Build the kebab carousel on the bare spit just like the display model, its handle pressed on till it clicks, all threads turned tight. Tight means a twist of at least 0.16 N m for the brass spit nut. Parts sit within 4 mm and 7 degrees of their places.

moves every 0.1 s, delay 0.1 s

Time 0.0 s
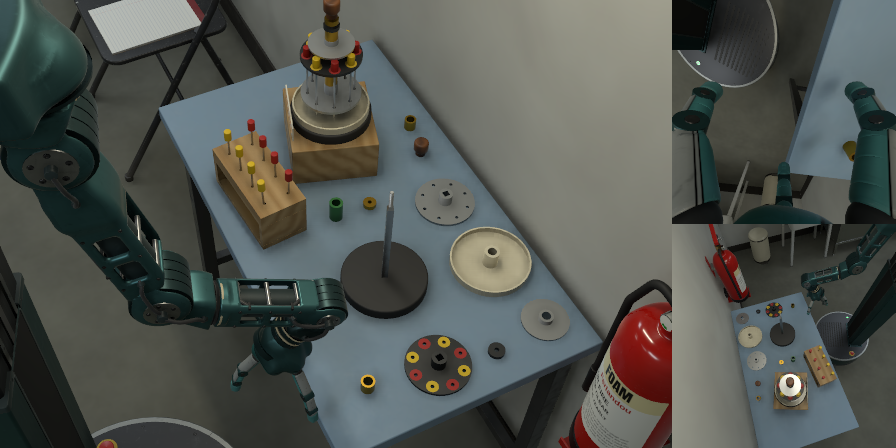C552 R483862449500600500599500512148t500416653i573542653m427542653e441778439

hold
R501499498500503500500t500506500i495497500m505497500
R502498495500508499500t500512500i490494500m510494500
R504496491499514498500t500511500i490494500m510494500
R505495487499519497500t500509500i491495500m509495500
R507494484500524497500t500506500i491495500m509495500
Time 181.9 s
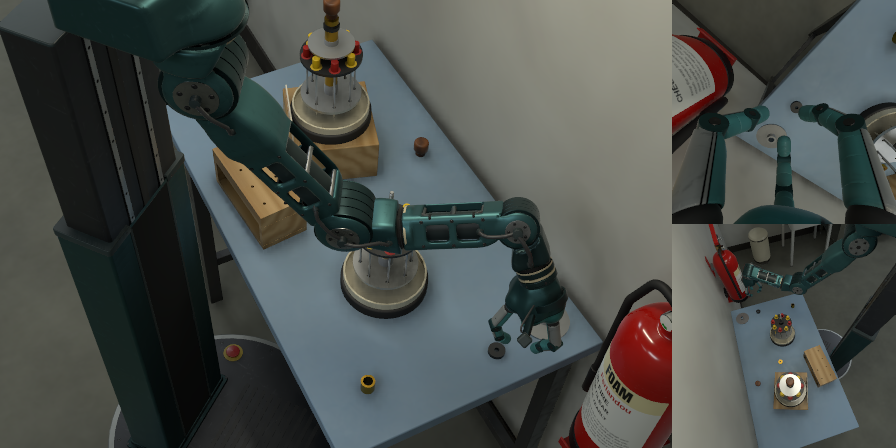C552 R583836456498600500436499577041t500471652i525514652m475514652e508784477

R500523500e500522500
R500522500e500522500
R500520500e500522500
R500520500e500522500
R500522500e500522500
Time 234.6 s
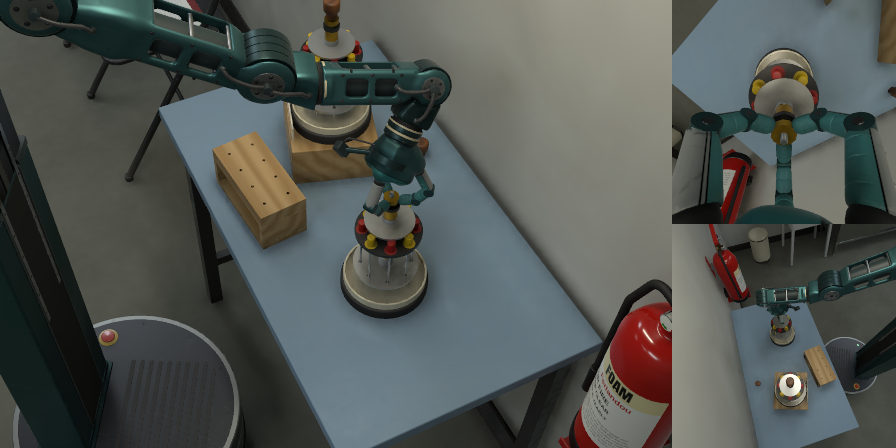C552 R528813509499600500564500577023t500480635i517510635m483510635e476738514

Rt500498499i501501499m499501499
Rt500497499i502501499m499501499
Rt500498500
R501500500500491500500i501501500m499500499
R501500500500471499500
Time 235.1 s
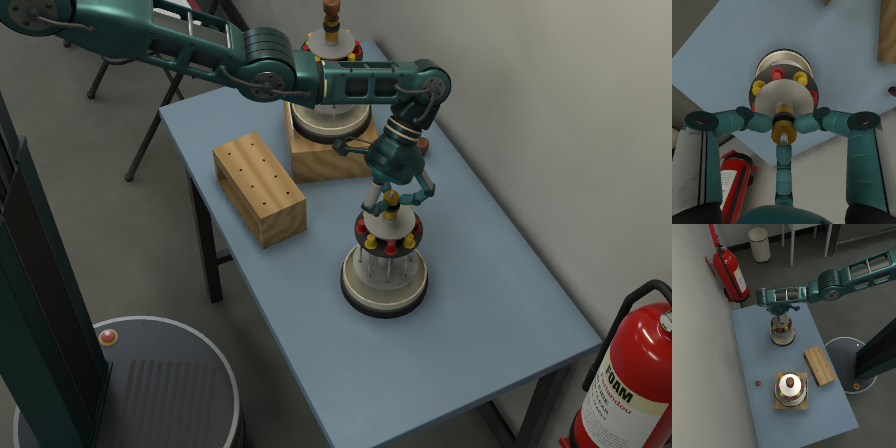C552 R528813509499600500563500578029t500476635i519511634m481511635e477738513

R500501501500454499500i501501501m499500501
R498501500500447500500t500499501
R499499500500446500500i502501502m499501502
R499500500500445499500
R499501499500445499500
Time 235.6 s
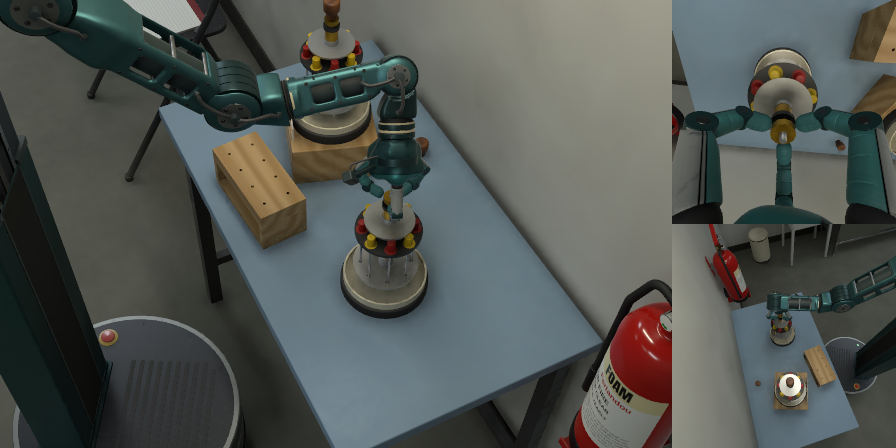C552 R528813510499600501484499599032t500475636i520512636m479512636e463755514

R499501499499446500500
R500500499499446500500t500505500i496498500m504498500
R500500500500445499500
R500500499500454499500t500505500i496497500m504497500
R500500499500474499500t500499500i499499499m501499499
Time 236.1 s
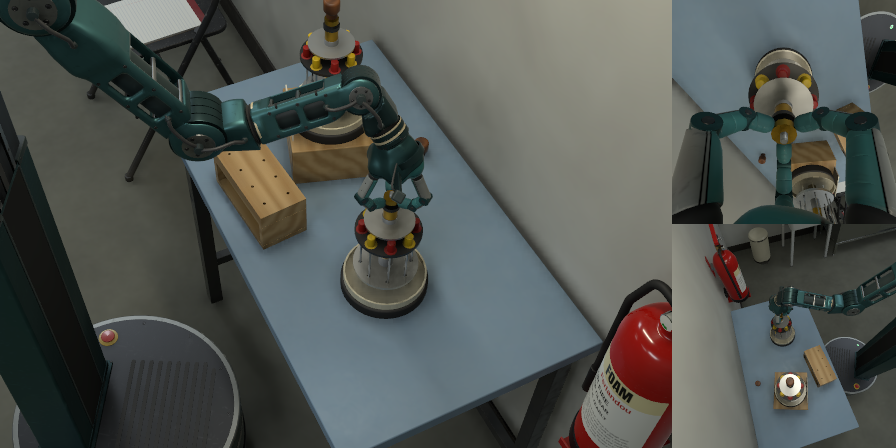C552 R528813509500600500409500541025t500479636i518511637m482510636e449767509

R500500500501500500500t500502498i494497496m505497497
R500501501501527501500t500505496i491495494m508495494
R500500501500546501500i492496495
R501499500500553500500t500505497i493496495
R501499500499555500500t500506497i492495495m508495495
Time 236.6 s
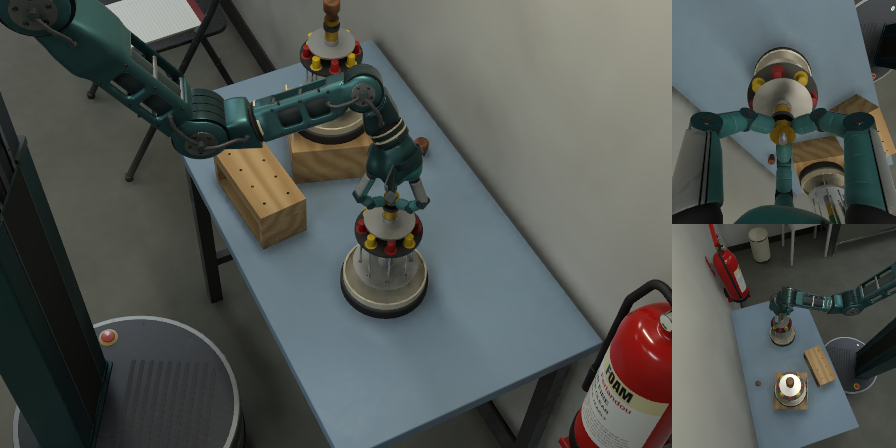C552 R528813509499600501425499567022t500480635i516509635m484509635e450766510

R501499500499555500500t500507496i491495494m509494494
R501499500499555500500
R500499499500555500500
R500499499500555501500
R500499499500554501500
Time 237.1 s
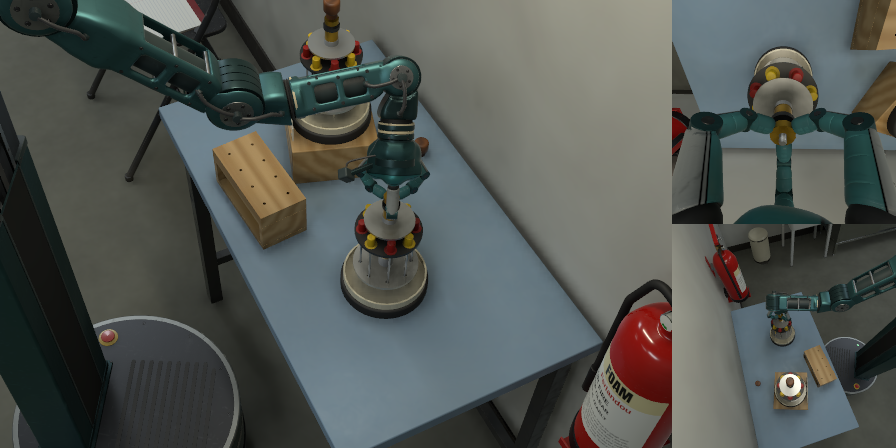C552 R528813510501600501514499599021t500480635i516509635m484509635e464754514

R500499499499546501500t500505498i494496497m506496497
R499499499500528501500t500501499i499499499m502499499
R499499499500505501500t500499500i501500500m499500500
R499499500500478500500t500498500i501501500m499501500
R499500500500457500500i501501499m499501499
